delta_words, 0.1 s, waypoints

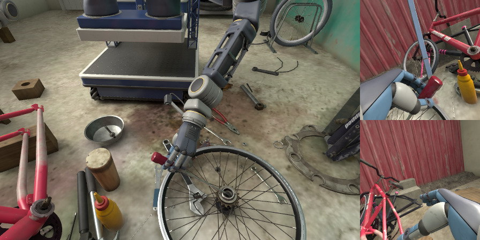R -644 186 571, 56 41 -72, -74 -15 -66, 81, tips 13 -10 103, 18 89 104, 3 90 105, -11 90 102. L -32 389 263, -49 82 -28, -3 31 95, 18, tips 13 -19 105, 19 -50 105, 4 -50 105, -10 -47 103. Camera 598, 0 67 74, 100 1 0

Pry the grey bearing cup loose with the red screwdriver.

R right 0 L left 5 down 4 away 1 tipleft 1 close 15t504463484i497524488m500510496r501506498
